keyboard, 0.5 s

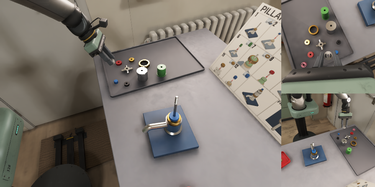R -167 422 560, 44 90 -1, -2 0 -100, 28. Base. Camera 530, -7 76 64, 100 9 0

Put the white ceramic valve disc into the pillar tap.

> d66 r47 s81 e9 x28
